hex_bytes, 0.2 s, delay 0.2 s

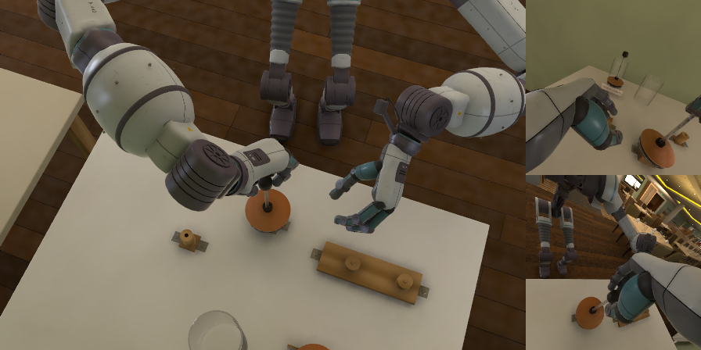R -36 962 408, 1 100 -1, 82 0 57, 28, tips 21 34 153, 33 83 154, 9 81 153. L 121 1060 392, -74 66 -14, -19 1 98, 36, tips 21 -29 153, 30 -86 154, 6 -86 154. Base. Camera 2011, -4 92 40, 100 4 0

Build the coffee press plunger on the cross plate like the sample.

7F78017FF7FB7FE302C2B800800800800800800800800800800800800800800800B1B800800800800800800800800800800800800
